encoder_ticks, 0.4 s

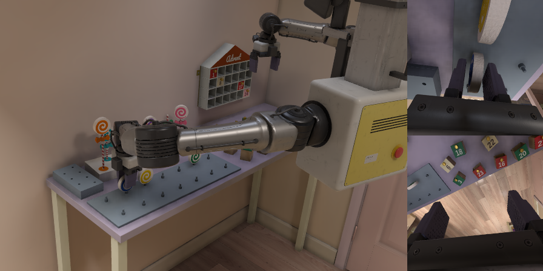R joints 113 20 -94 83 -69 96 -116, 544 -59 348, 0 0 -100, 0 -100 0, 94. L joints 101 87 -119 100 87 -72 -61, 395 569 56, 0 0 -100, -96 -28 0, 29. Torso joints 339. Base. Camera -728 986 764, 78 -48 -41, -50 -86 7
3331,2278,978,2997,1260,3143,724,94,3195,3042,695,3185,3041,1228,1352,29,339,0,0,2048

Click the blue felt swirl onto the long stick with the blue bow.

3331,2278,978,2997,1260,3143,724,94,3169,3030,685,3173,3039,1266,1354,29,339,0,0,2048
